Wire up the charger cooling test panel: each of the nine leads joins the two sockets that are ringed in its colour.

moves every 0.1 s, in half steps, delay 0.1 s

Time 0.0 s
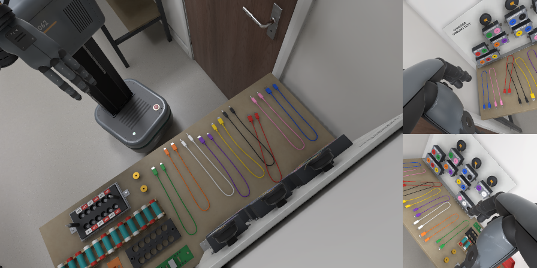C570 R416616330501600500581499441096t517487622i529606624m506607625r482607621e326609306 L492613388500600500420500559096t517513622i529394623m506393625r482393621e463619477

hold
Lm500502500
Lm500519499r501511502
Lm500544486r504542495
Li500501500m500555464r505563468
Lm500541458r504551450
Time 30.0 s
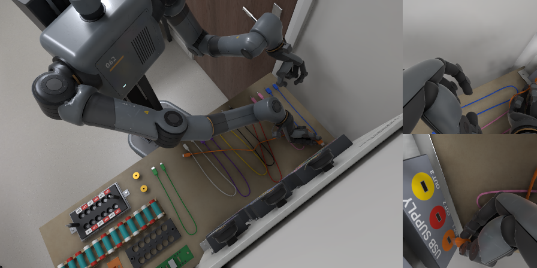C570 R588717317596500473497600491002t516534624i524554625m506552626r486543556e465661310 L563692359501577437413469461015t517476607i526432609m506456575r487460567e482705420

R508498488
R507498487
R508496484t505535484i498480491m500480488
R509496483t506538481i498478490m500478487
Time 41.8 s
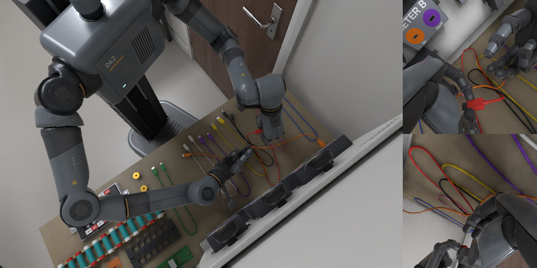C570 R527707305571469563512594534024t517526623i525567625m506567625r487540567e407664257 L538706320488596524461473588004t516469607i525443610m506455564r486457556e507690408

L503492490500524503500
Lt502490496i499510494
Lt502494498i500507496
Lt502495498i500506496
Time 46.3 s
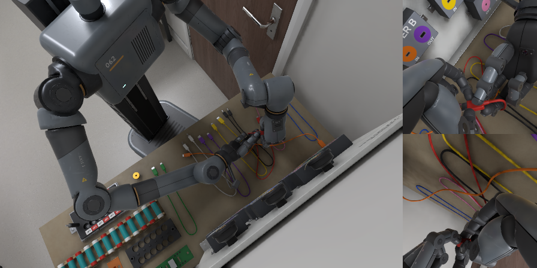C570 R534704319573465559517593533002t516536623i524555625m506555625r487542557e412670261 L539704318490596526476472593004t516470607i525443609m506455564r486457556e510687405

hold
Lt502491497i500508496
Lt501497499i500503499
Lt500501500i500499500
Lt500501500
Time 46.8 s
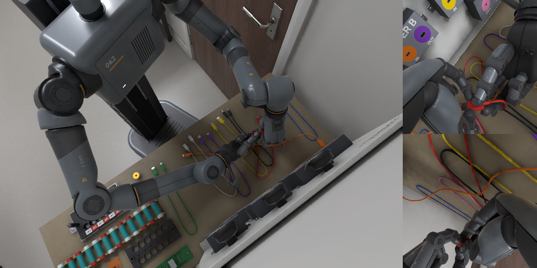C570 R534704319573465559517593533002t516536623i524555625m506555625r486543556e412670261 L539704319490596526476472593004t516470607i525443610m506455564r486457556e510687405

Lt500502500i500498500
Lt500503500i500497500
Lt500506501i501493500m500500502r500501502
Lt501509501i501490499m500501506r500501505
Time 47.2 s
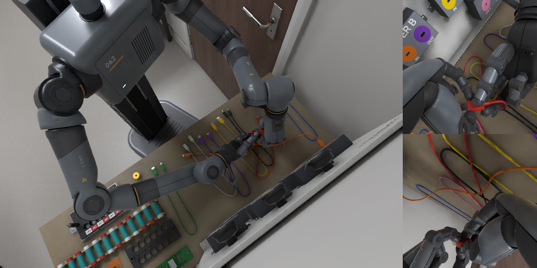C570 R534704319573465559518593533002t516536623i524555625m506555625r486543556e412670261 L539704319490596526476472593009t516473607i525440610m506455564r486457556e510687405

Lt501507500i501493499m500500506r500502506
Lt501501500m500500506r500502506
Lt500496500m500500505r500501505
L500498500t500495500m500500504r500500504
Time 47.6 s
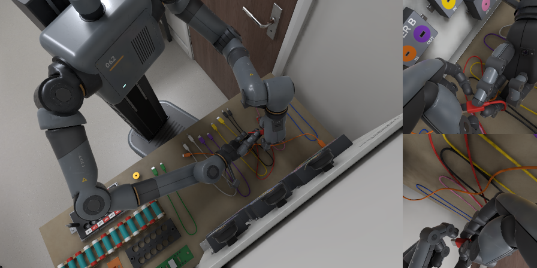C570 R534704319573465559518593533002t516536623i524554625m506555625r486543556e412670261 L539704319490596526476472593019t517480608i526432609m506456571r487460563e510687405

L499492498m500500503
L501478494
L504464489
L504464489
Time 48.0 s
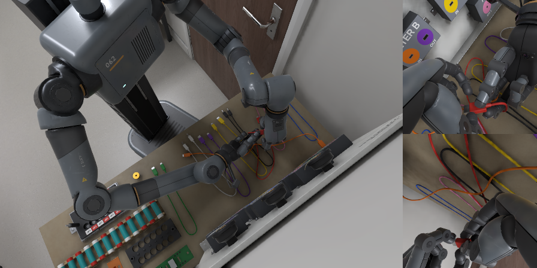C570 R534704319573465559518593533002t516536623i524554625m506555625r486543556e412670261 L539701318490596526476472593015t517475608i526432609m506456575r487460566e510687404

L502472493
L500484497
hold
hold
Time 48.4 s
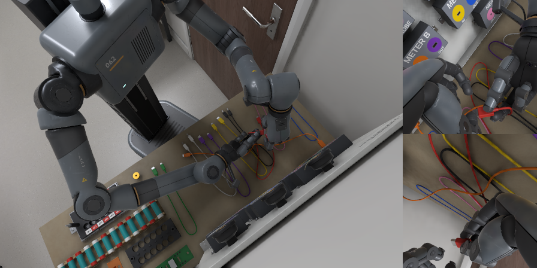C570 R534704319573465559518593533002t516536623i524554625m506555625r486543556e412670261 L539696316490596526476472593015t517475608i526432609m506456575r487460566e512684401

R507506499497508502500 L503502508498490501500
R517516499495518507500 L505506519498478504500
R536534500491534515500 L511510540496458508500
R554548501489548521500 L515514557493438511500
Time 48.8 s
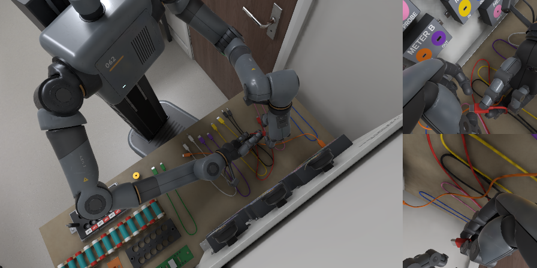C570 R537707318579469552517594529002t516536623i524554625m506555625r486543556e412671262 L540697319485596523466473590015t517475608i526432609m506456575r487460566e511685403

R568548502486556524500 L517518566493428513500
R574540500484558525500e581512541 L518520568493426513500
R578522499487556526500e594500548 L517520566493426513500
R583508498487554526500 L514520566493426513500
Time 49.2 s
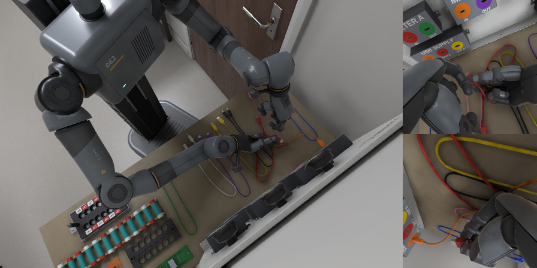C570 R553716317598488518509599514002t516536623i524554625m506555625r486543556e424675268 L543701333468595504426472562015t517475608i526432609m506456575r487460566e504693412

R584496497487550523500 L512516560494434512500
R582492497488546520500 L510514551495444509500
R568492489492536516500 L505510535496462508500
R549494484496524511500 L501506517498480504500
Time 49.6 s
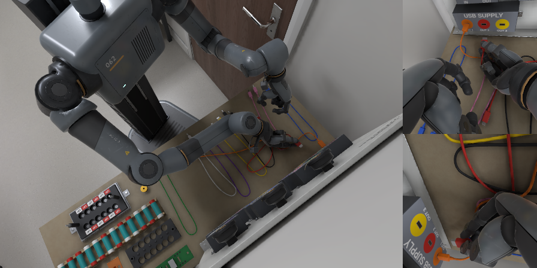C570 R570717316599503484498600505002t516536623i524554625m506555625r486543556e446671283 L546704344462591482409467524015t517475608i526432609m506456575r487460566e493700418

R529496482497512505500 L501502504
R513496487
hold
R502498499
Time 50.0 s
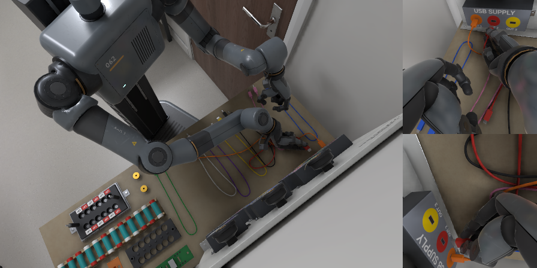C570 R575716312597506476494600503002t516536623i524554625m506555625r486543556e454669290 L546705345462590480408466519015t517475608i526432609m506456575r487460566e491701419

hold
hold
R500500500
L498500501500498500500
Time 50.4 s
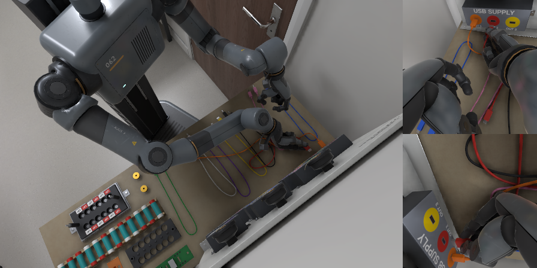C570 R576716312597506476494600503002t516536623i524554625m506555625r486543556e454669290 L546705345462590480408466519015t517475608i526432609m506456575r487460566e491701419

hold
hold
hold
R502500496503500500500
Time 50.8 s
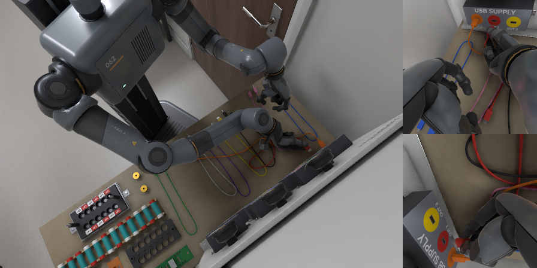C570 R576716312597506476494600503002t516536623i524554625m506555625r486543556e454669290 L546705346463590480408466518015t517475608i526432609m506456575r487460566e491701419

R505500493
R507500489503500500500
R508500488
R509500485
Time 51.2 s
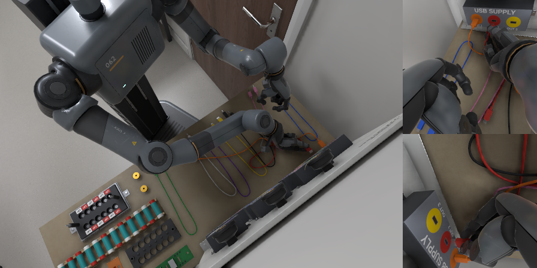C570 R577716311597507476494600505002t516536623i524554625m506555625r486543556e454668290 L546705346463590480408466518015t517475608i526432609m506456575r487460566e491701419

R508500488
R507498487
R506498485
R508496484500500500500
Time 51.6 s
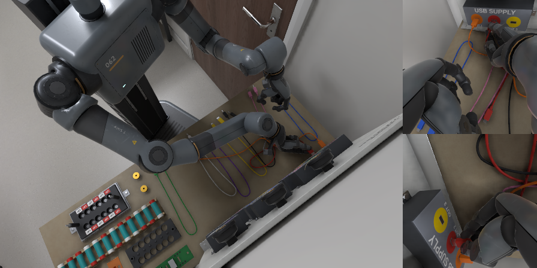C570 R578716309597507477494600505002t515536623i524554625m506555625r486543556e454668291 L545705346463590480408466518015t517475608i526432609m506456575r487460566e491701419

R509498483
hold
hold
hold
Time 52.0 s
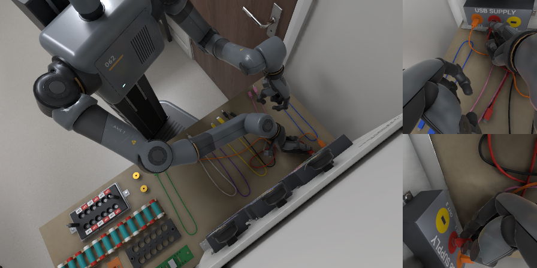C570 R578716308597507478494600506002t515536623i524554625m506555625r486543556e454667290 L545705346463590480408466518015t517475608i526432609m506456575r487460566e491701419

hold
hold
hold
hold
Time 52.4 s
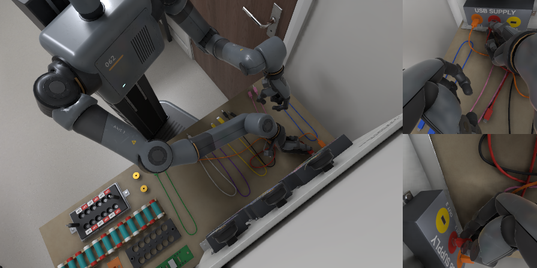C570 R578716308597507478494600506002t515536623i524554625m506555625r486543556e454667290 L545705346463590480408466518015t517475608i526432609m506456575r487460566e491701419

hold
hold
hold
R514496476
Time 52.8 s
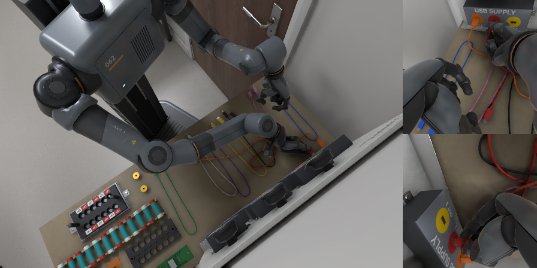C570 R578716308597507478494600506002t515536623i524554625m506555625r486543556e454667290 L545705346463590480408466518015t517475608i526432609m506456575r487460566e491701419

R521492468t509546472i498472485m500476484
R521492465t510547470i498470484m500475483
R521492465m500474483
R514496476t511547470 L503502495
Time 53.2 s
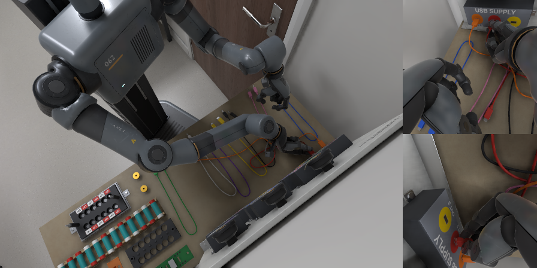C570 R579716308597508478493600506001t514537622i524555626m506556625r486543556e455667290 L545704346463590479408466518015t517475608i526432609m506456575r487460566e491701419

R507500487
R501502502
R498504507
hold
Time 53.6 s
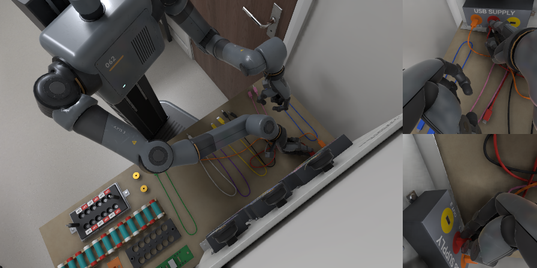C570 R579716307597507477494600506001t514537623i524555626m506556625r486543556e455667290 L546705345463590480408466519015t517475608i526432609m506456575r487460566e491701419

R498502504
R498502504 L501500502
R499502506
hold
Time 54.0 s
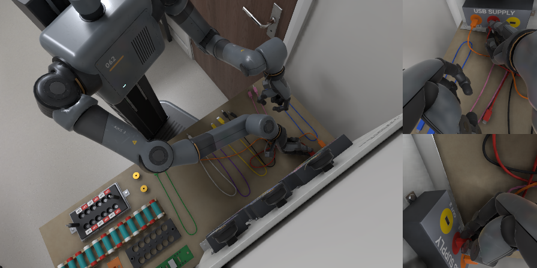C570 R579716307597507477494600505001t514537623i524554626m506556625r486543556e455667291 L546705345462590480408466519015t517475608i526432609m506456575r487460566e491701419

hold
hold
hold
R498500507
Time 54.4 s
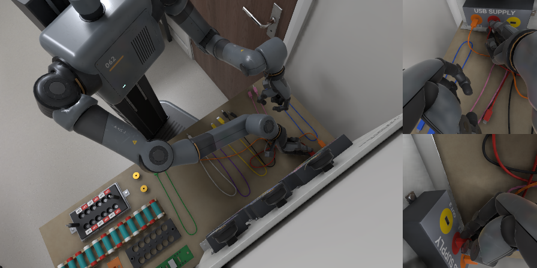C570 R579716307597507476494600505001t514537623i524554626m506556625r486543556e455667291 L546705345462590480408466518015t517475608i526432609m506456575r487460566e491701419

Ri497469484m500473483
R498500504t509541476i498475487m500478486r500499501
Rt505520492i500494497m500493494r500499505 L497498500
R498500504t503496500i501510500m500508499r500498509
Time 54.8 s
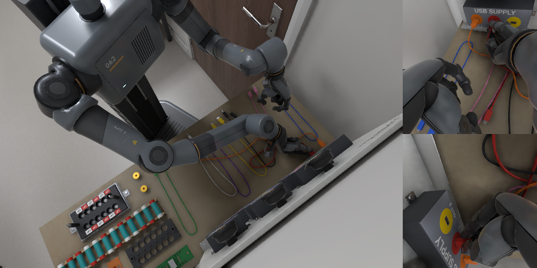C570 R579716307597507477494600505002t515537623i524554626m506556625r486543557e455667291 L546705345462590480408466518015t517475608i526432609m506456575r487460566e491701419

Rt502490501i501515500m500511499r500499507 L500500500
R496502501t501488501i501514499m500511500r500499505
R493500498i501506499m500506501r500499503
R478498502t500497500i500500499m500501500 L493502501502498499500
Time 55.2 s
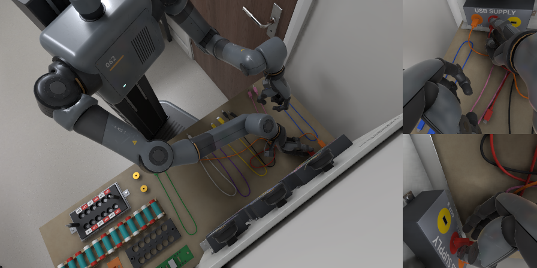C570 R579716307597507477494600505024t517527624i526569625m506567624r487541565e455667290 L546705346462590480408466518015t517475608i526432609m506456575r487460566e491701419

R459496509i500498500m500499500 L480504501502494496500
R442492513t500501500 L448510502503484490500
R429490513500498497500 L414518504504474482500
R419488508510486490500 L388524507505466478500
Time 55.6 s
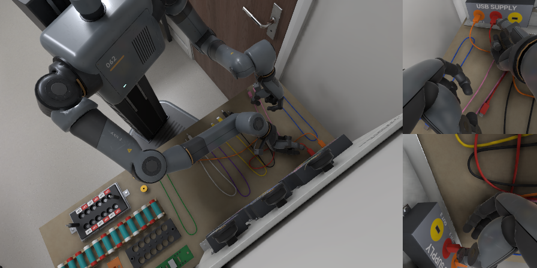C570 R569715309597507477494600505025t517526623i525568625m506567624r487540567e449669284 L539707346469593478405471510015t517475608i526432609m506456575r487460566e487703421

R416484497520472484500 L378526507506462475500
R412480485528460478500 L377530506507460474500
R413476480533450471500 L383532503507462477500e413510513
R421478481533452471500 L403536503505468481500e415506506
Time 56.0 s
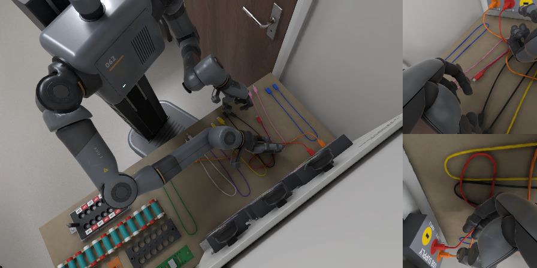C570 R551711309600496500504598521024t517526624i525567625m506567624r487540567e430670268 L514713347494597477402490481015t517475608i526432609m506456575r487460566e470707429

R435480485527460476500 L427542502504476486500e432500508
R460488491516474485500 L458540502504488492500e455498508
R483496495508486491500 L487530503e468500505
L500518500e481500502
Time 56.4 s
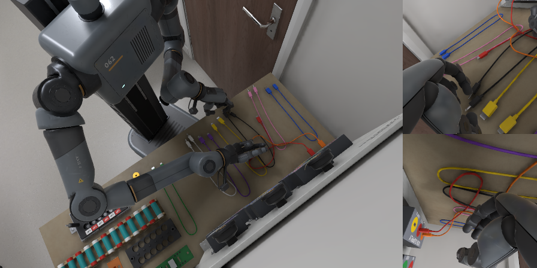C570 R538707307595480522510591539024t517526624i525567625m506567624r487540567e410670261 L501721348507598479406499466015t517475608i526432609m506456575r487460566e455707430

hold
hold
hold
hold
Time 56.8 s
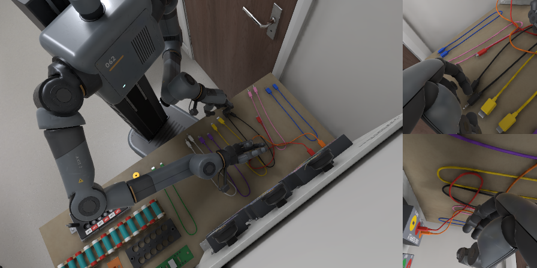C570 R538707307595479523511591540024t517526624i525567625m506567624r487540567e409670261 L501722348506598479406499466015t517475608i526432609m506456575r487460566e452707431

L501500502
R502502499
hold
R500500500
hold
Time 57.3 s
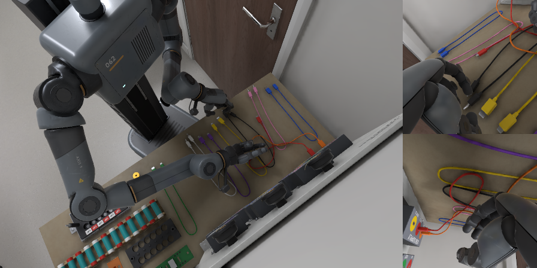C570 R539708307595479523511591540024t517526624i525567625m506567624r487540567e409670261 L501722348506598479406499466015t517475608i526432609m506456575r487460566e452707431

hold
L494502502500488500500
L488508504500474500500
L481512505500464500500
L479516506500460500500
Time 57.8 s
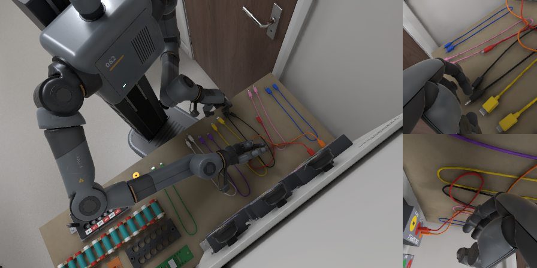C570 R539708307595479523511591540024t517526624i525567625m506567624r487540567e409670261 L500723349509598480411499455015t517475608i526432609m506456575r487460566e450707429

L484524505500468500500
L491530505500480500500
L497530502
L500526500e504500505
